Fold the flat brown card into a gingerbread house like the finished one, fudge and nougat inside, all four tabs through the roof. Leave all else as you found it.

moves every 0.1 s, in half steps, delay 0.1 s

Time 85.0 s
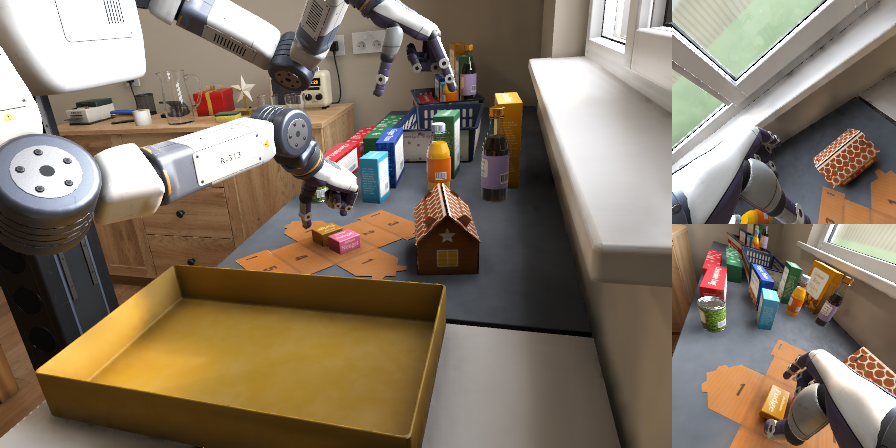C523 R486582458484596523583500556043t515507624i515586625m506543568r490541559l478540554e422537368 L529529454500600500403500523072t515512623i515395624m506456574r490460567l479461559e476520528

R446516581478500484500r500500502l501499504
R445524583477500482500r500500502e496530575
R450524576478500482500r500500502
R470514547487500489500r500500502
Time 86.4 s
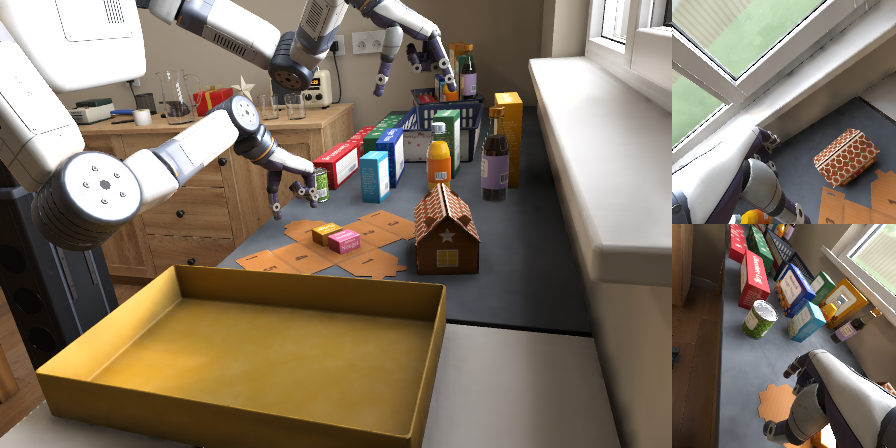C523 R472586480501600501583498556044t515506624i515587625m506543575r490541566l479539560e421545388 L529529454500600500403500523072t515512623i515395624m506456574r490460567l479461559e476520528

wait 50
R500518500t500505500i500494500
R500534500
R500530500t500505500i500495500
R500518500t500504500i500495500
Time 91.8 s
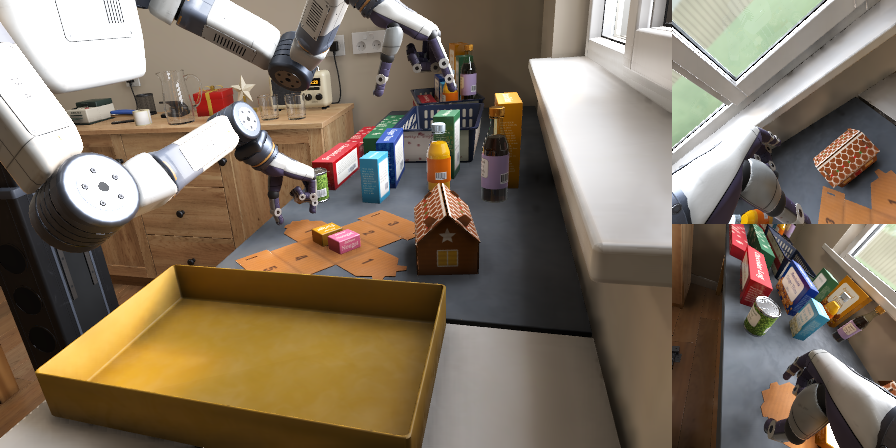C523 R472589480501600501583499556038t515509624i515583625m506543575r490541566l479539560e420546388 L529529454500600500403500523072t515512623i515395624m506456574r490460567l479461559e476520528

R500510500t500504500i500495500
Rt500504500i500495500
Rt500504500i500495500
Rt500504500i500495500
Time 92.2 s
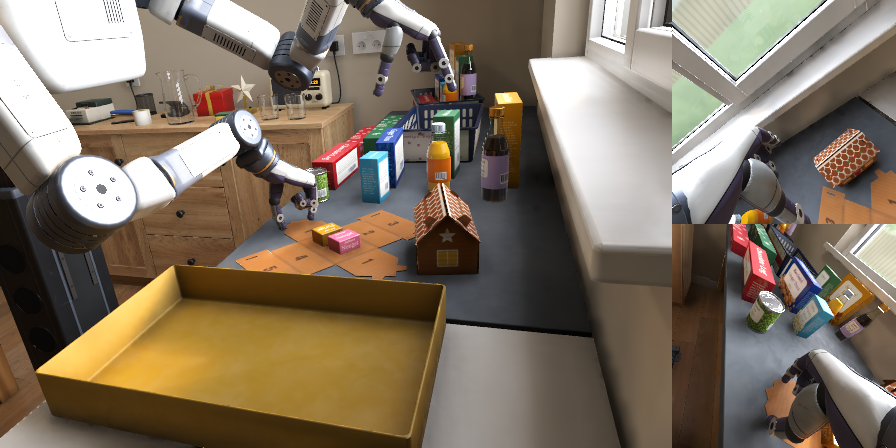C523 R472592480501600501583498556033t515512624i515578625m506543575r490541566l479539560e419546388 L529529454500600500403500523072t515512623i515395624m506456574r490460567l479461559e476520528

Rt500505500i500495500
Rt500505500i500495500
Rt500505500i500495500
Rt500501500i500499500
